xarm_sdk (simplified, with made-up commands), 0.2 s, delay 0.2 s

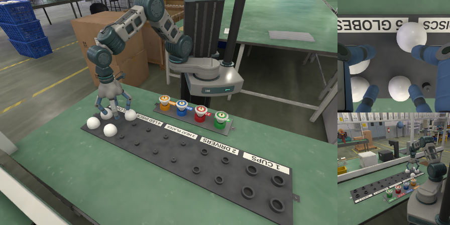R 302 -492 73, 0 0 -100, 98 22 0, 84, tips 0 -51 157, 51 0 157, 0 51 158, -51 0 157. Base. Camera 926 -264 575, -75 3 -66, 7 100 -3
arm.set_servo_cartesian([302.0, -492.3, 72.6, 180.0, 0.0, 102.8])
arm.set_gripper_position(443)
arm.move_thumb(0.0, -51.4, 157.2)
arm.move_index(50.9, 0.0, 157.4)
arm.move_middle(0.0, 51.2, 157.8)
arm.move_ring(-51.4, 0.0, 157.4)
base.move(0.0, 0.0, 0.0)

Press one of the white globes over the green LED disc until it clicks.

arm.set_servo_cartesian([289.5, -459.2, 95.1, 179.9, 0.0, 93.9])
arm.set_gripper_position(445)
arm.move_thumb(0.0, -51.5, 157.2)
arm.move_index(51.8, 0.0, 157.0)
arm.move_middle(0.0, 51.6, 157.3)
arm.move_ring(-51.5, 0.0, 157.3)
